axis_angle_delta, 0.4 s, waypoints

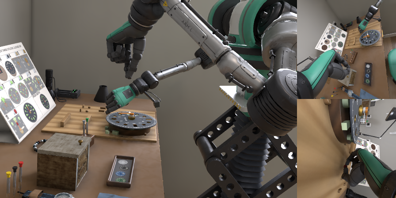R 485 -248 802, 69 -27 -67, 38 93 1, 2, tips 18 34 107, 19 56 108, 6 45 62, -10 42 56, -22 42 51. L 402 234 1062, 0 0 -100, -57 82 0, 0, tips 14 -41 123, 18 -52 126, 6 -44 68, -10 -42 60, -21 -40 54. Base. Camera 386 1011 1206, -5 -97 -26, -99 3 10

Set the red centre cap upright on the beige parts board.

right position: 0.1 -0.2 -0.8; rotation: -0.63 -0.69 -0.35 1.1; gripper: 0.0; thumb: 0.1 0.8 -0.3; index: 0.0 -0.8 -0.4; middle: 0.0 0.0 0.0; ring: 0.0 0.0 0.0; little: 0.1 -0.1 0.1
left position: 0.0 0.0 0.0; thumb: 0.1 -0.3 -0.1; index: 0.1 0.3 0.0; middle: 0.0 0.0 -0.1; ring: 0.0 0.0 0.0; little: 0.0 0.0 0.0
base: 0.0 0.0 0.0
